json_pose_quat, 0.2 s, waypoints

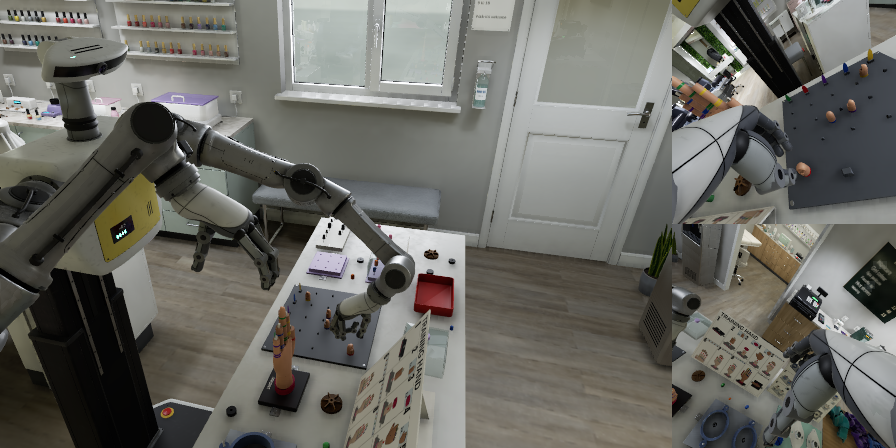R 515 -260 528, 0 0 -100, 100 0 0, 104, tips 9 -10 133, 25 112 135, 7 113 135, -11 113 131. L 631 126 75, 0 0 -100, 96 28 0, 26, tips 15 -29 134, 25 -71 135, 7 -72 135, -11 -43 71. Base. Camera 811 -812 951, -20 85 -49, 97 24 1
{"right": {"position": [0.515, -0.260, 0.528], "rotation": [0.001, -0.707, -0.707, 0.001], "gripper": 0.104, "thumb": [0.009, -0.010, 0.133], "index": [0.025, 0.112, 0.135], "middle": [0.007, 0.113, 0.135], "ring": [-0.011, 0.113, 0.131]}, "left": {"position": [0.631, 0.126, 0.075], "rotation": [0.002, -0.599, -0.801, -0.001], "gripper": 0.026, "thumb": [0.015, -0.029, 0.134], "index": [0.025, -0.071, 0.135], "middle": [0.007, -0.072, 0.135], "ring": [-0.011, -0.043, 0.071]}, "base": [0.000, 0.000, 0.000]}

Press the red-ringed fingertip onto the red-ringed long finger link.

{"right": {"position": [0.515, -0.260, 0.522], "rotation": [0.001, -0.707, -0.707, 0.000]}, "left": {"position": [0.632, 0.126, 0.069], "rotation": [0.001, -0.599, -0.801, -0.002]}}
